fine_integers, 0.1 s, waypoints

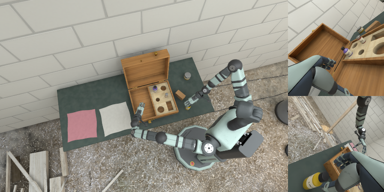R 361 -48 966, 3 11 -99, 27 96 12, 58, tips 12 4 105, 18 75 106, 4 74 106, -11 75 102. L 618 278 974, 20 -35 -92, -47 79 -40, 81, tips 13 10 103, 18 -89 104, 3 -89 105, -11 -90 102. Base. Camera 276 567 2484, 26 -24 -94, -70 -71 -1
36142,-4780,96586,4291,30877,1831,5776,1249,407,10466,1781,7473,10579,371,7413,10568,-1053,7508,10193,61768,27800,97375,-7835,28696,-6036,8060,1260,1030,10331,1775,-8900,10427,336,-8950,10526,-1056,-9013,10209,0,0,0

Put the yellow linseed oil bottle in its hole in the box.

35728,-4938,96477,4145,30952,1795,5775,1260,435,10465,1777,7495,10578,375,7434,10570,-1048,7514,10169,61885,27833,97284,-7905,28676,-5997,8060,1260,1029,10332,1775,-8900,10427,336,-8949,10526,-1056,-9013,10209,19,28,0
